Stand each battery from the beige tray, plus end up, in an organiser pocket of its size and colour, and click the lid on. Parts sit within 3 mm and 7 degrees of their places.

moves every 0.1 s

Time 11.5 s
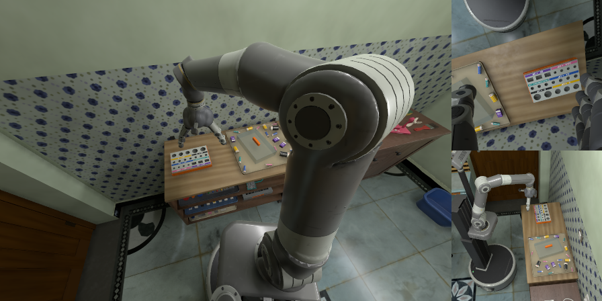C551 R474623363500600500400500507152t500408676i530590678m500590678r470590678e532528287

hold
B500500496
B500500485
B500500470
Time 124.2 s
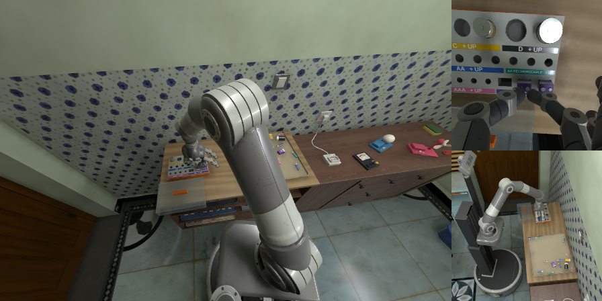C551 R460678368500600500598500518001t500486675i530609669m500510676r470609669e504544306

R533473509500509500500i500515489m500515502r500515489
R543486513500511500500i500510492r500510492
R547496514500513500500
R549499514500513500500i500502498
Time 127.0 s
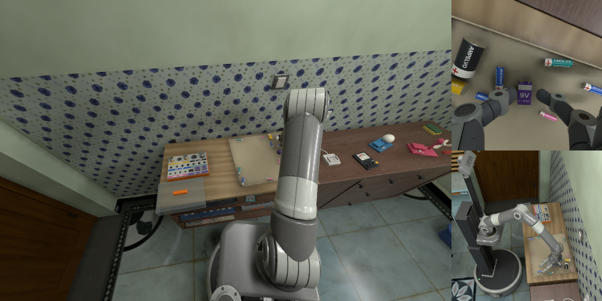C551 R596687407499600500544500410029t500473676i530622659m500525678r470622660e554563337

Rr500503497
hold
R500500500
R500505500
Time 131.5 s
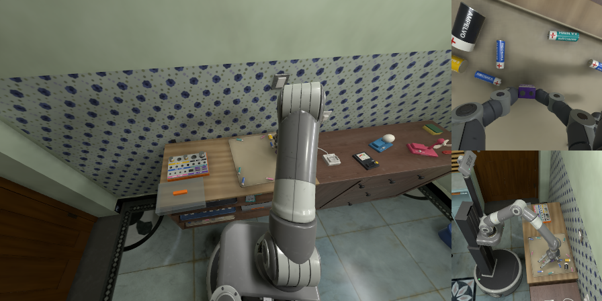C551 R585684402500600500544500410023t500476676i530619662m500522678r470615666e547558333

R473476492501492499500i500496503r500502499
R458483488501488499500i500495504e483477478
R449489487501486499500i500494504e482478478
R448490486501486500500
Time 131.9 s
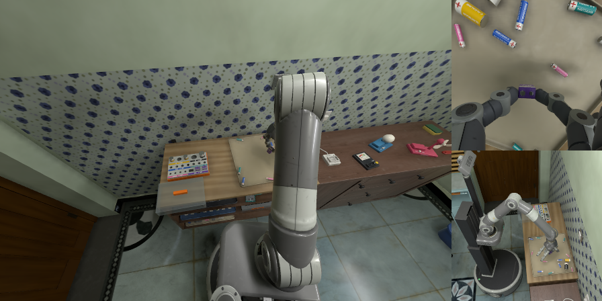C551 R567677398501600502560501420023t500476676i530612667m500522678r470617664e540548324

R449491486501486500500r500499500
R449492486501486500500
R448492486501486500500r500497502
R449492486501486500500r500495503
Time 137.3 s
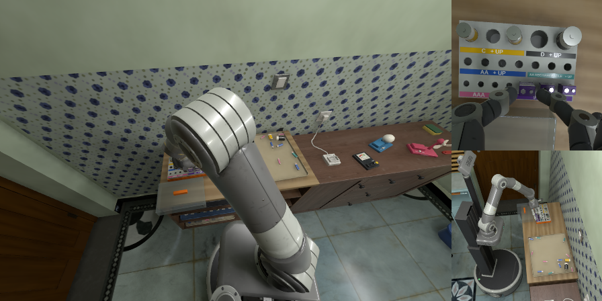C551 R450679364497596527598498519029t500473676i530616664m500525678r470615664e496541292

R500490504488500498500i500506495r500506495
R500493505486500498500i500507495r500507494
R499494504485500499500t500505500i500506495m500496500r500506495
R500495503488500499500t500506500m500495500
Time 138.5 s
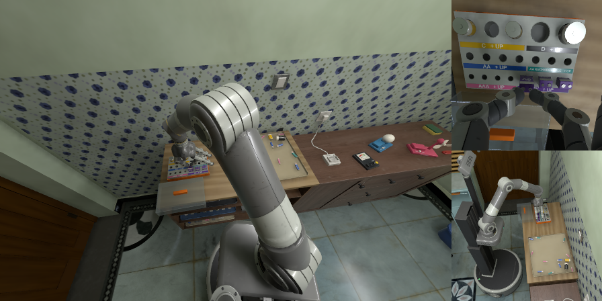C551 R449674366500600500598500519006t500484675i530620661m500514678r470624657e499545304

Rt500503501m500498501
Rt500504500m500495500
Rt500505500m500495500
Rt500505500m500495500
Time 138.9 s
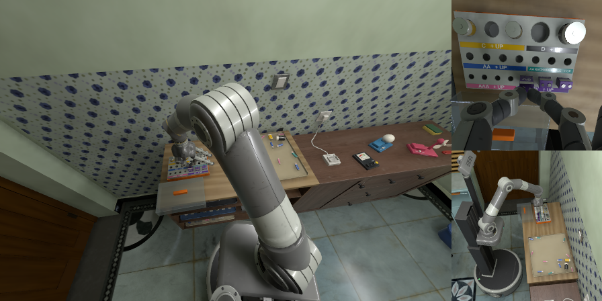C551 R449674366500600500598500519000t500488676i530621660m500510678r470625657e499545304

R500501500t500502499m500496498r500499501
R500505500t500506498i500500499m500490496r500497503
R500509500t500504499i500496503m500494498r500493506
R500511500r500493506
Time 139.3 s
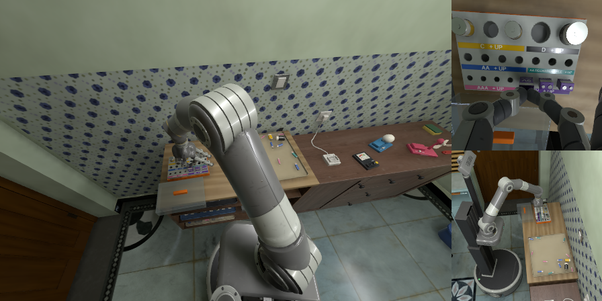C551 R449676366500600501598500519000t500489676i530617663m500508677r470622660e499546305

R500514499t500503499
R500518499499500500500t500505498m500494498r500497502
R499521499t500508496i500502498m500488495r500497502
R499522499t500510495i500499500m500485494r500494504
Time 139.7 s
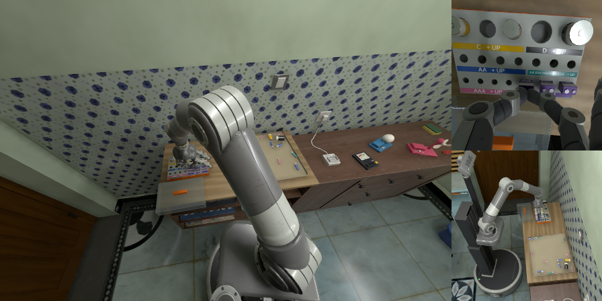C551 R449680366500600500598500519000t500490675i530611668m500508676r470615665e497548307

R499521498t500509496i500499501r500492505
R499516498i500499500r500492505
Ri500501499r500492505
Rr500492505
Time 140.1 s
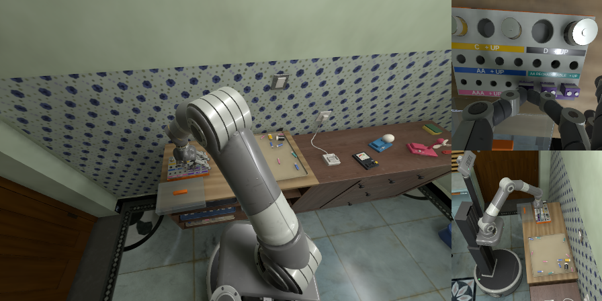C551 R449681366500600501598500519000t500490675i530608670m500508676r470607670e496549308

Ri500494503r500492505
R500512499m500487496r500493503
R500503499t500502498i500501499m500495498r500503498
R502491500t500489500i500514491m500510501r500516490
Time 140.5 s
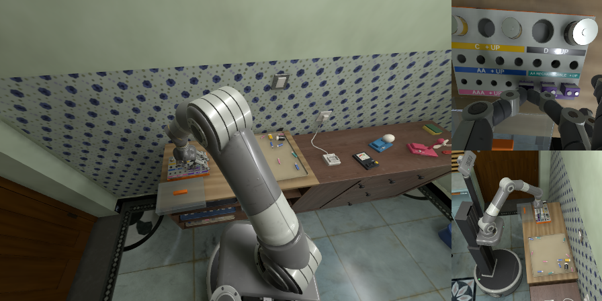C551 R449680366500600500598500519000t500489675i530606671m500508677r470602673e497548307

R513478505500504500500t500480501i500518488m500520502r500523485
R526470512500509500500t500481501i500514489m500520502r500518487
R537479517500514500500r500511491
R543492521500516500500i500505496
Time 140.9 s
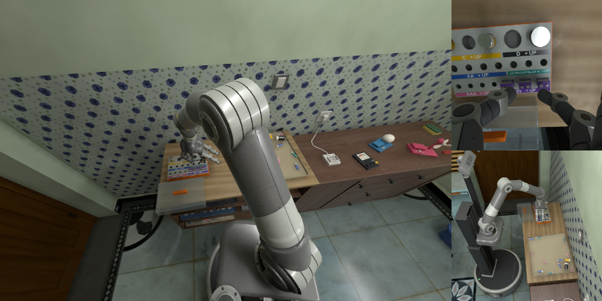C551 R462671372500600501600500503035t500470676i530619662m500528678r470623658e503543304

R546499523499517500500
R548501523499517500500
R547501523500517500500i500504496
R546501522500517500500
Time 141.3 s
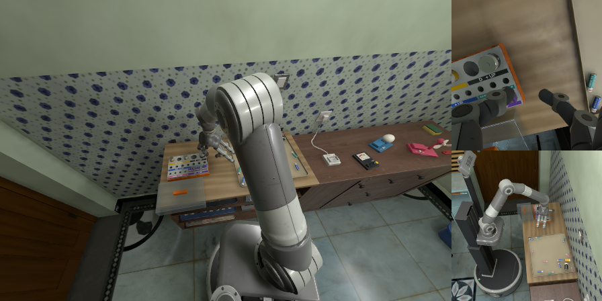C551 R480671380500600500598500480037t500469676i530622659m500529678r470624657e509542307

R547501522500517500500
R548501523500516499500i500503497
R547502523500517499500
R546503522500517500500i500503497
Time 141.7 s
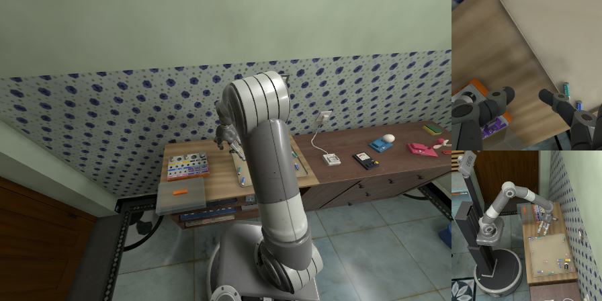C551 R503672392500600499588500452037t500469676i530621661m500529678r470624657e515544313

R547503522501517500500e515506515
R547503523501517499500
R547504523500516499500i500503497
R546504522500516500500
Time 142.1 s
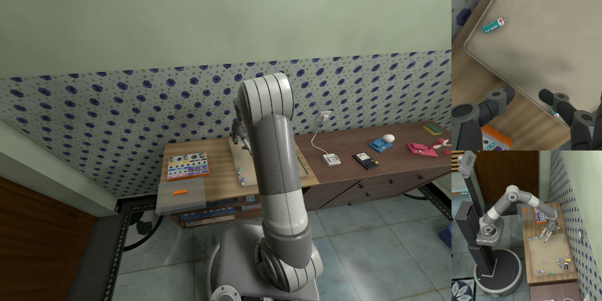C551 R524674402500600499573500432037t500469676i530619662m500529678r470624657e521547320

R546505522500517500500i500503497
R548505522501517500500i500503497
R546506522501517500500i500503497
R546506522500517500500i500503497
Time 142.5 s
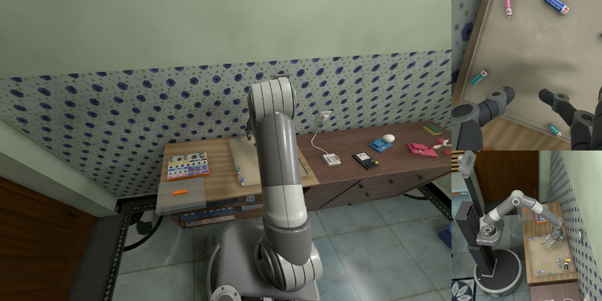C551 R545676412500600499552500415037t500469676i530617664m500529678r470624657e527554328

R546507522500517500500
R547507523501517499500i500505496
R547507522501516499500
R546507522501516500500i500506495
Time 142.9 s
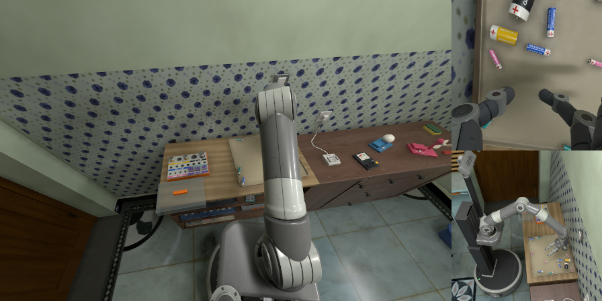C551 R563679420500600499532499405037t500469676i530619662m500529678r470624657e534564338

R546508522501517500500i500505496
R546508522501517500500i500504496
R544507522501516500500
R542507520500515500500
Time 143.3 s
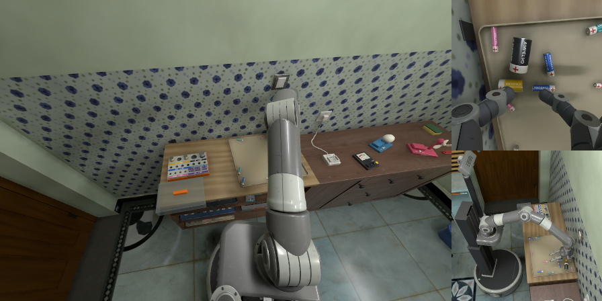C551 R585682431500600499503499400037t500469676i530624658m500529678r470624657e545578346

R529511514500510500500
R515513507501505499500
R505508503
hold
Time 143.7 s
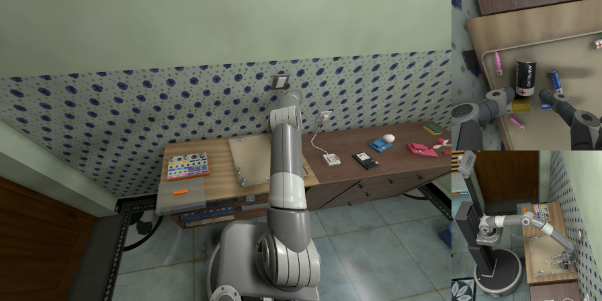C551 R592686434500600500496500400037t500469676i530624657m500529678r470624657e551587350

R500499500501500500500
hold
hold
R500500500
hold
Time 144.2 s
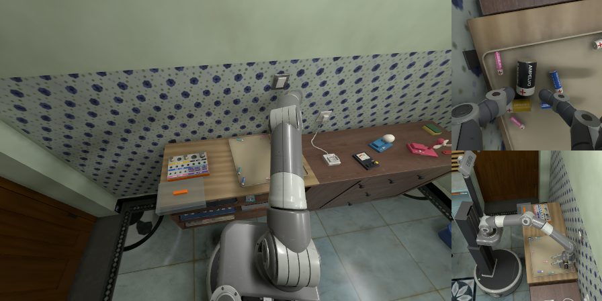C551 R591686434500600500496500400037t500469676i530624657m500529678r470624657e551586349

R501504500
R500512500
R500516501
R500513501500501500500
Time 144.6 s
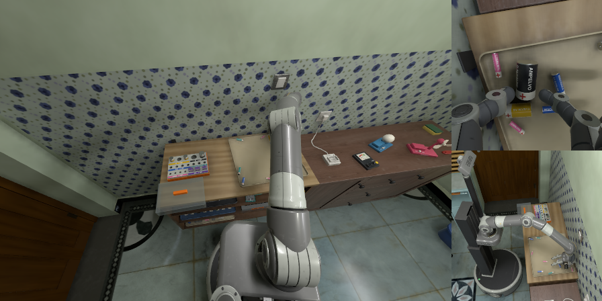C551 R591690435500600500496500400037t500469676i530624657m500529678r470624657e551589350

R501510500
R501508500
R500506500
hold
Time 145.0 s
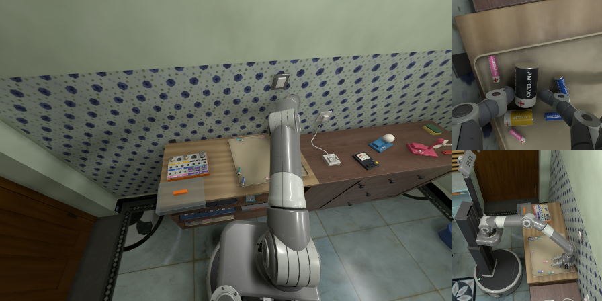C551 R592694435500600500495500400037t500469676i530624657m500529678r470624657e551591351

hold
Rt500505500m500495500
Rm500494500
Rt500502500m500494500
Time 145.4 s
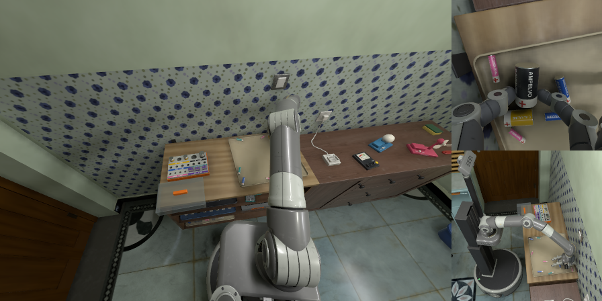C551 R592694435500600500495500400031t500471676i530624657m500526679r470624657e551591351

Rt500499500m500498500
Rt500504499i500498502m500495498r500498502
Ri500494505m500495498r500493506
Rt500506498i500493506m500495498
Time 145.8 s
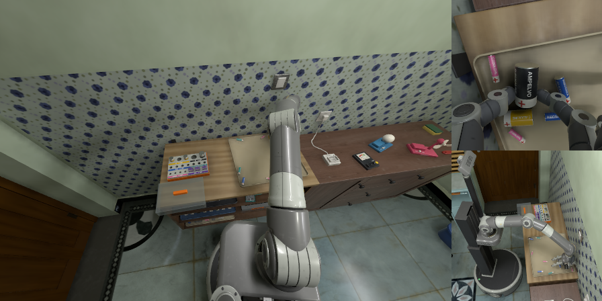C551 R592694435500600500495500400030t500471676i530621660m500524678r470621661e551591351

R501496499i500492506r500492506
R501493499i500492506r500493505
R501488500t500504499i500492505r500493505
R501486500i500494504m500494498r500494504
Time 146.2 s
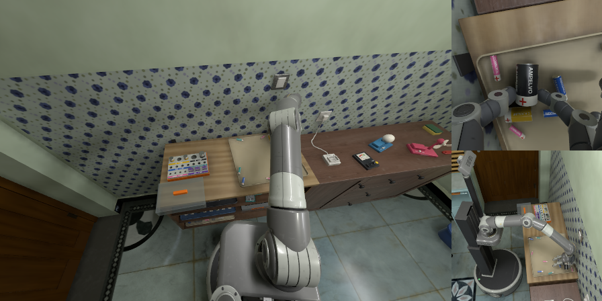C551 R592691435500600500495500400030t500472676i530611667m500525678r470612667e551590350

R503485500
R506487500
R512490500
R516493499
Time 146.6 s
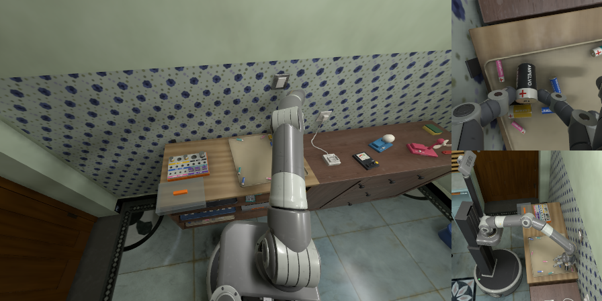C551 R596686435500600500495500400030t500472676i530609669m500525678r470609668e553588350

R517497498
R515500499
R513502500
R511504500
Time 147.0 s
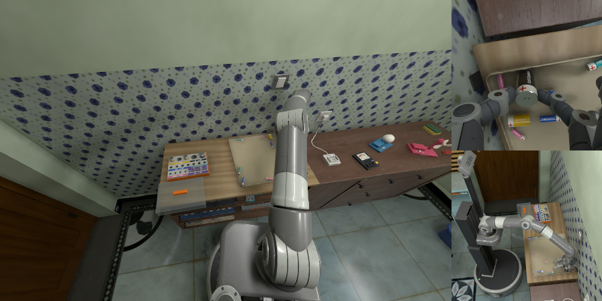C551 R602685434500600500495500400029t500472676i530609669m500525678r470609668e557590350

R508503499
R504502499
R501502500
hold
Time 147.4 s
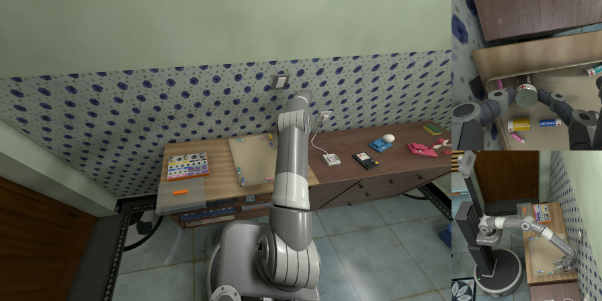C551 R604686434500600500495500400029t500472676i530609669m500525678r470609668e559591350

R500501500
hold
Rt500505499i500499501m500493499r500499501
Rt500506498i500495503m500491498r500495503
R499499500i500492505r500492505
R497488499500498500500t500507498i500492505r500492504
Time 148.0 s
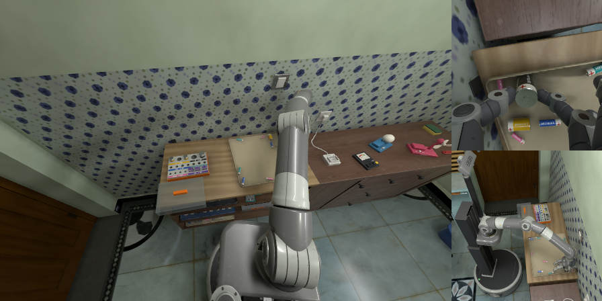C551 R604686434500600500495500400029t500472676i530605671m500524678r470605671e559591350

R492476498500495500500i500493504r500493504
R480476494500490499500r500494503e487472492
R470485491500485498500
R466491490500482498500i500497501r500496502
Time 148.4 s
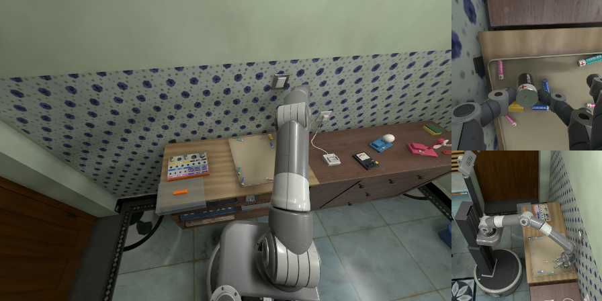C551 R596678432501600501510501401029t500473676i530598675m500525678r470597675e553580347

R466493490499481499500
R466494490499481499500
R466494490500482499500i500498501
R465493489500482499500
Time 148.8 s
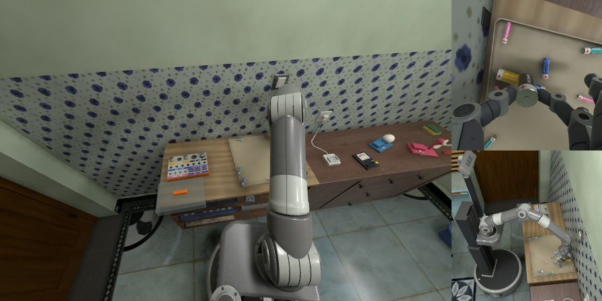C551 R581675427503600501538500408029t500473676i530596676m500525678r470595676e544569341

R466493489500482498500
R466494490500482498500
R466494490500482499500
R466494490500482499500
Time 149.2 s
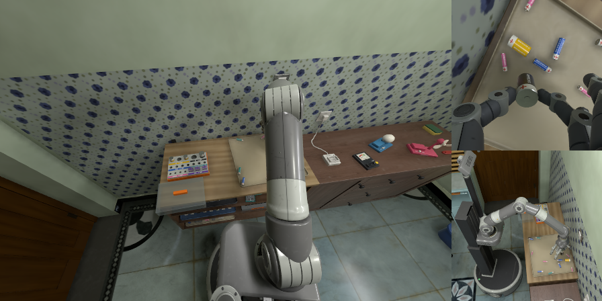C551 R566673423505600503562499422029t500473676i530594677m500525678r470595676e537561335

R467494490501482499500
R466495490501482500500
R466495490501482500500
R466495490501482499500
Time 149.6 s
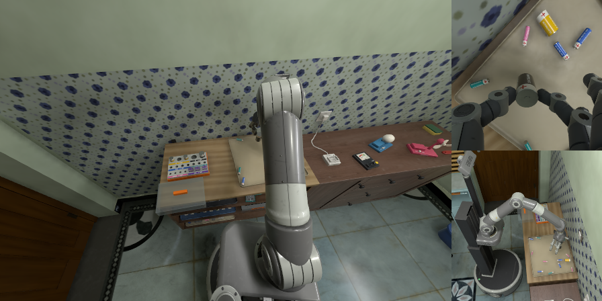C551 R551670418505600506582500442029t500473676i530594677m500525678r470595676e532554329

R465495489500482499500
R466495489500482499500
R466496490501482500500
R467496490501482500500
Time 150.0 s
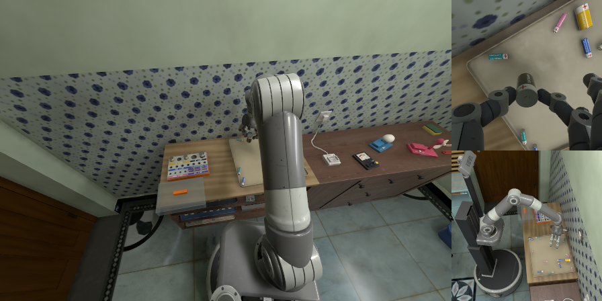C551 R536669414504600509595499467029t500473676i530594677m500525678r470595676e528549323

R466496490501482500500
R467497490501482500500
R466497490502482500500
R467497489502482500500
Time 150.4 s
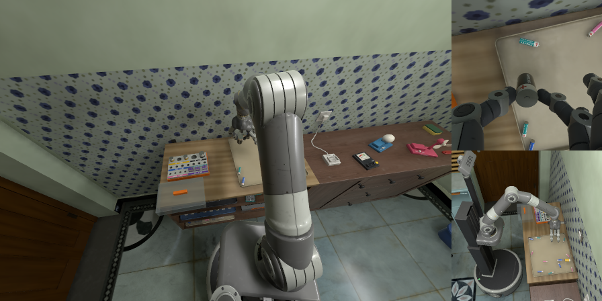C551 R521668409502599512600499495029t500473676i530594677m500525678r470595676e525545318

R467497490501482500500
R466498490501482501500
R467498490501482501500
R467497489501482501500
